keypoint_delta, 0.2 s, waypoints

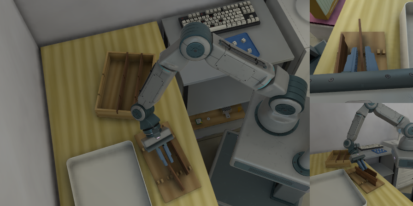R -15 1353 493, 40 62 -68, -87 0 -50, 15. Camera 1451, -4 87 48, 100 5 0

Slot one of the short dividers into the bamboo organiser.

R502513499499500499499500499
